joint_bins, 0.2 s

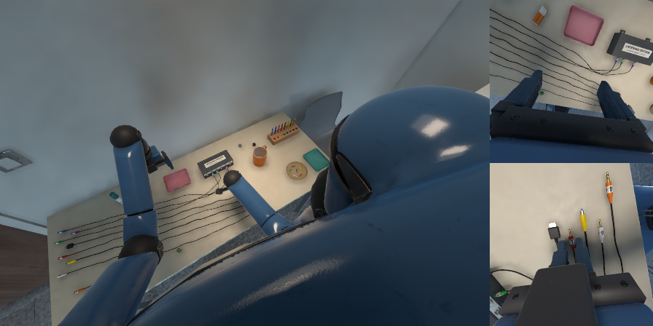R joints -3 -5 89 -11 -89 110, 386 -242 43, -6 -20 -98, -96 28 0, 17. L joints -20 31 85 1 -114 -159, 578 31 287, 4 -4 -100, 0 -100 4, 94. Torso joints 788. Base. Camera 87 -39 940, 44 -30 -85, -57 -82 0

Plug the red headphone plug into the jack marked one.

126 131 116 128 137 132 45 128 128 128 128 128 128 255 128 128 128 128
